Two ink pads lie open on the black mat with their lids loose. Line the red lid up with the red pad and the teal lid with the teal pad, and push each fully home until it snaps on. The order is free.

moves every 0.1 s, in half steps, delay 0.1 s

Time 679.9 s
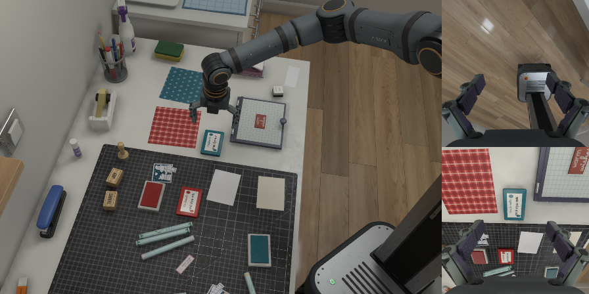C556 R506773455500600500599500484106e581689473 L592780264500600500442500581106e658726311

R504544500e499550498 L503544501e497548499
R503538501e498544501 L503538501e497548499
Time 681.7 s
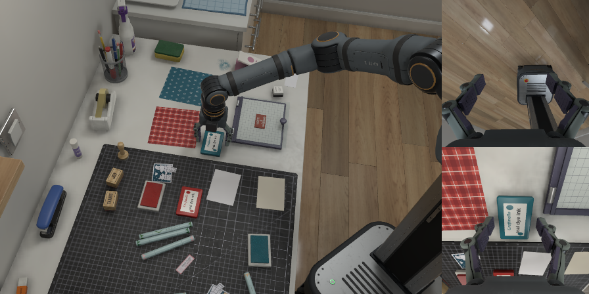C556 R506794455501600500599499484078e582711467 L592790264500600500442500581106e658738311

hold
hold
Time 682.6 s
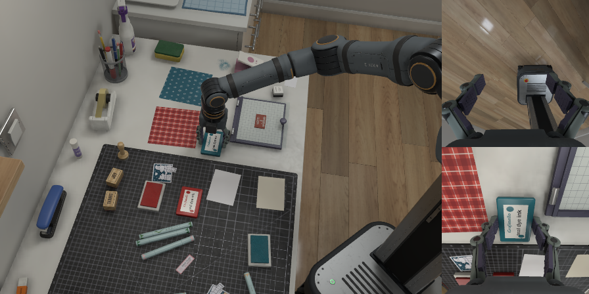C556 R506795455500600500599500484061e582712467 L592790264500600500442500581106e658738311

R502498499501500502490
R503498501501500502490
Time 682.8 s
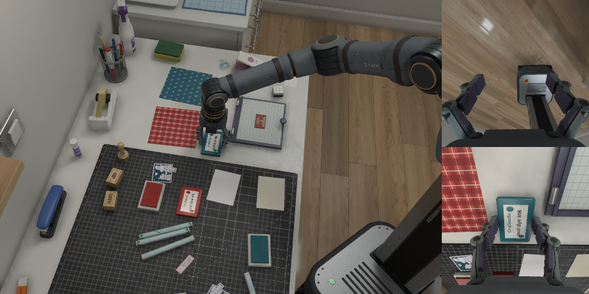C556 R506795455500600500599500484061e582712467 L592790264500600500442500581106e658738311

hold
R503498501500500500500
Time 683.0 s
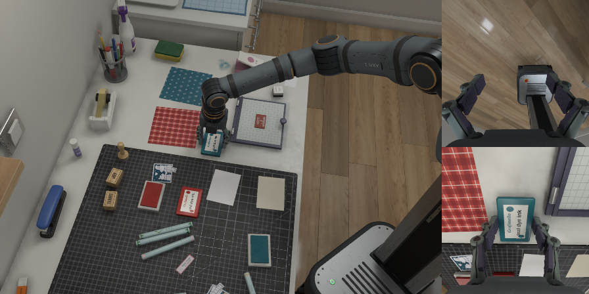C556 R506795455500600500599500484061e582712467 L592790264500600500442500581106e658738311

hold
hold
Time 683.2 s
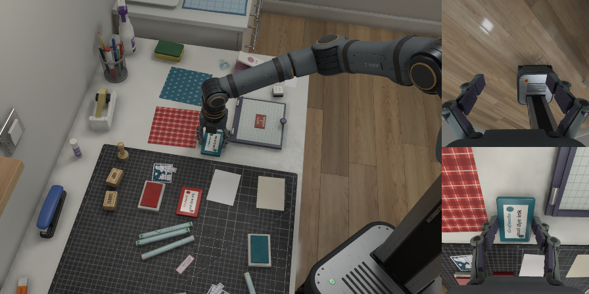C556 R506795455500600500599500484061e582712467 L592790264500600500442500581106e658738311

hold
R502490499
R504480498
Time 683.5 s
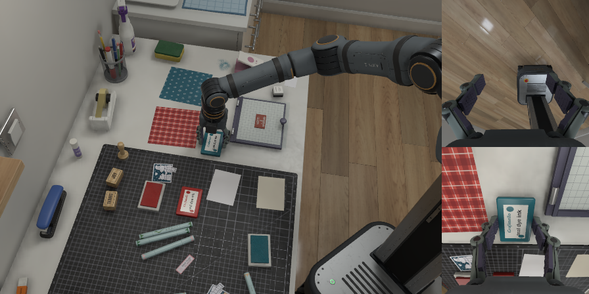C556 R506795455500600500599500484061e582712467 L592790264500600500442500581106e658738311

R507468488500498500500
R514460473501496497500
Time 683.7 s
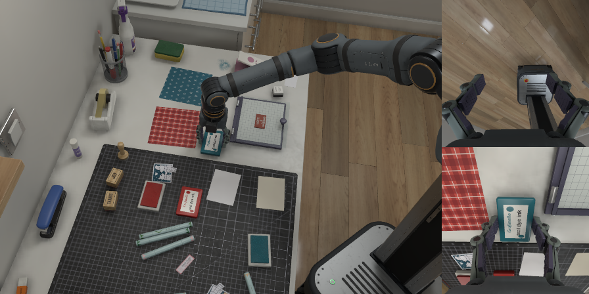C556 R506793455500600500599500484061e582711467 L592790264500600500442500581106e658738311

R522456445499494494500
R530460421500492491500
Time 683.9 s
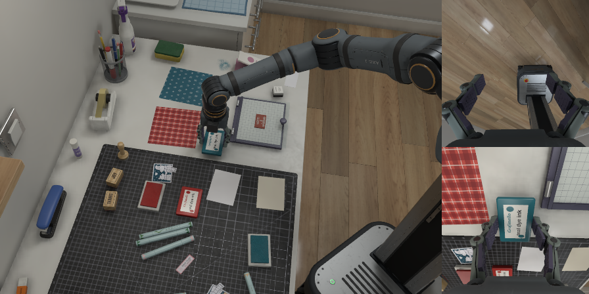C556 R507790452501600500599499485061e582709469 L592790264500600500442500581106e658738311

R539470394499490489500
R544478376499488489500
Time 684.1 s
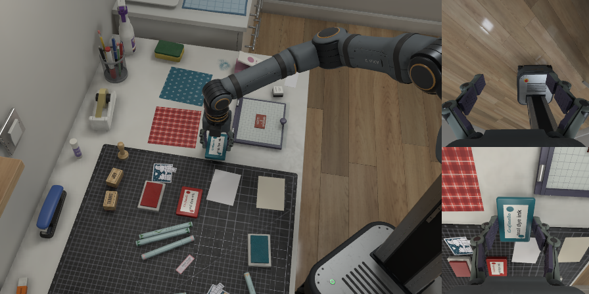C556 R509787444503600501599497488061e582708470 L592790264500600500442500581106e658738311

R547484368500488491500
R547486365499488494500
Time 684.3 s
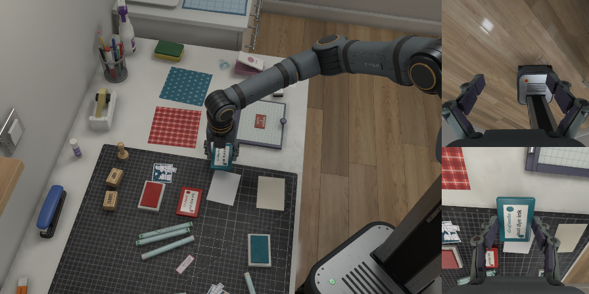C556 R513785433507600501599494491061e583712467 L592790264500600500442500581106e658738311

R547490365501490497500
R547494363500490500500
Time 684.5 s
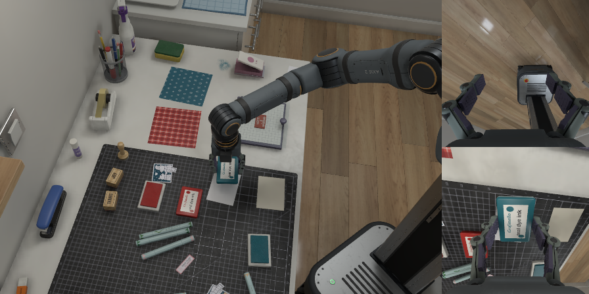C556 R517784421508600501600492495061e583718462 L592790264500600500442500581106e658738311

R547496363500492500500
R547498363499494503500
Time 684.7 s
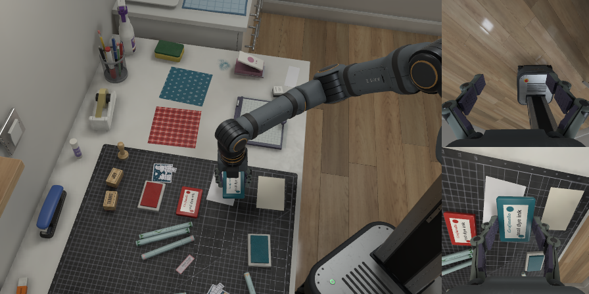C556 R522784406508600502600492498061e586729449 L592790264500600500442500581106e658738311

R547500365500496504500
R547500365498498505500
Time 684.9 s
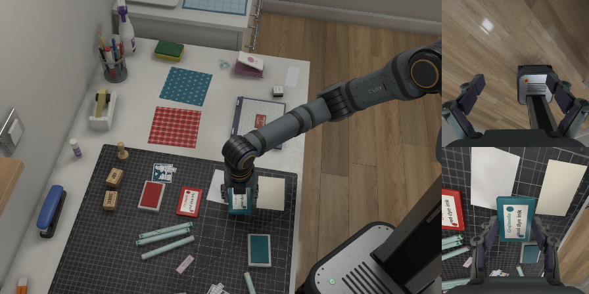C556 R526784394507600502600493500061e589735439 L592790264500600500442500581106e658738311

R547498365499500507500
R546496366497502508500
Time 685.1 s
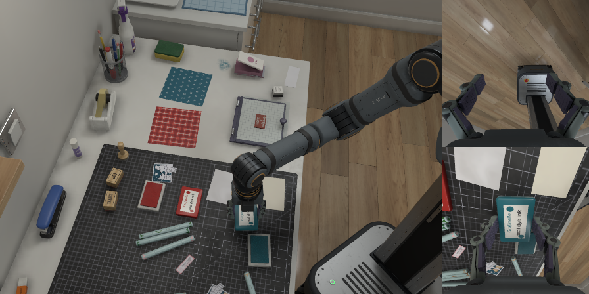C556 R529784385506600502600494500061e591738433 L592790264500600500442500581106e658738311

R542496377497504508500
R537494393498504505500
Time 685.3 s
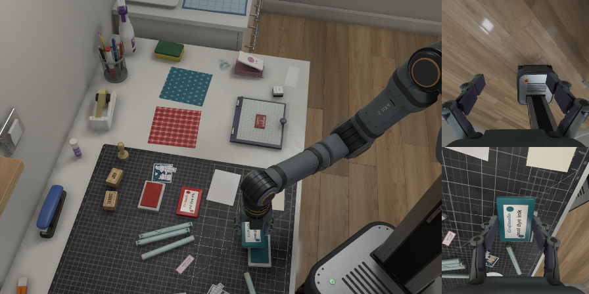C556 R533784373503600501600497499061e596741422 L592790264500600500442500581106e658738311

R528496421498504505500
R519496448
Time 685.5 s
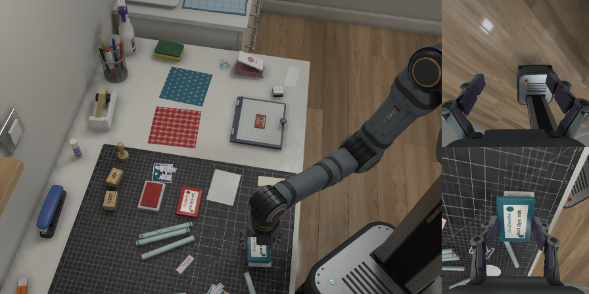C556 R536784363502600501600498498061e600742412 L592790263500600500442500581106e658738311

R512496474
hold
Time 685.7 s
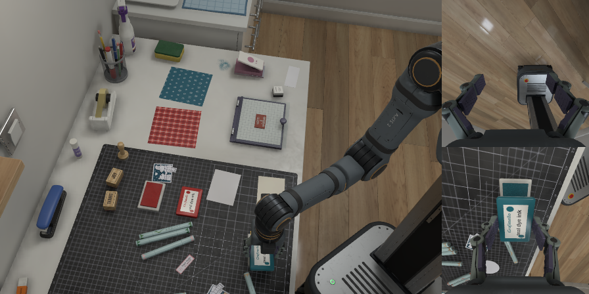C556 R538784359500600500600500497061e603742406 L592790263500600500442500581106e658738311

hold
hold
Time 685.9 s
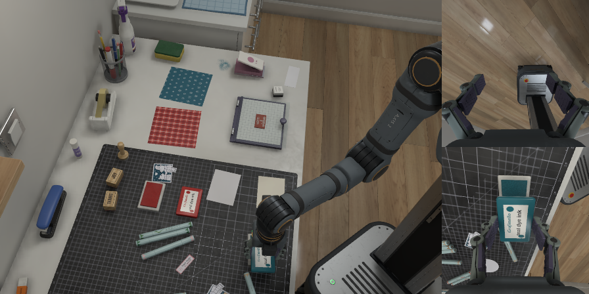C556 R538784358500600500600500497061e603742405 L592790264500600500442500581106e658738311

hold
hold
R500500500
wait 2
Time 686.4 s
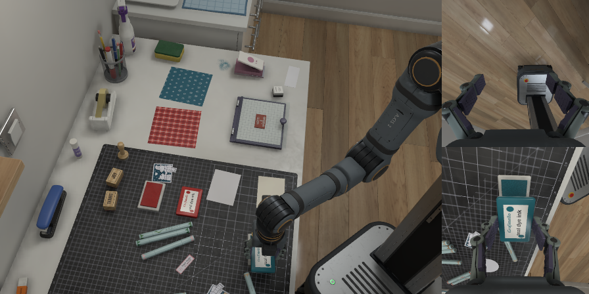C556 R538784358500600500600500497061e603742405 L592790264500600500442500581106e658738311

R501500502
hold
hold
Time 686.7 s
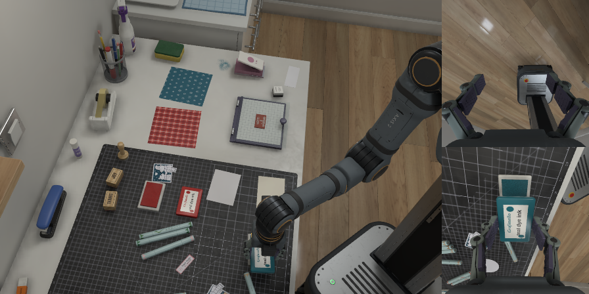C556 R538784358500600500600500497061e603742405 L592790263500600500442500581106e658738311

R502500508
R501502515
